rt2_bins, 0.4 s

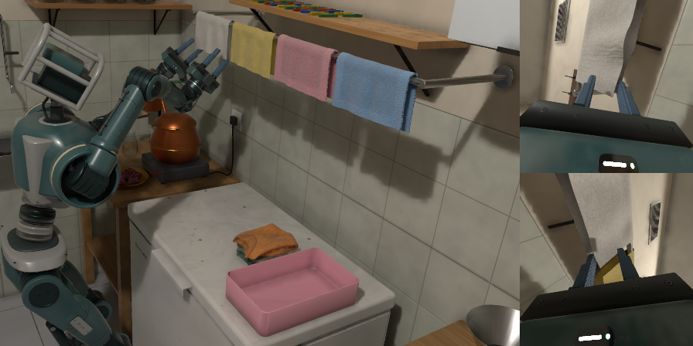R 592 50 568, 70 0 72, -72 1 70, 40. L 593 258 567, 64 -35 68, 72 -1 -69, 38. Base. Camera -292 -1583 927, 51 77 -39, 85 -52 8

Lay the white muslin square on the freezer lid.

0 131 129 133 128 130 128 199 131 127 132 129 128 128 199 128 128 128
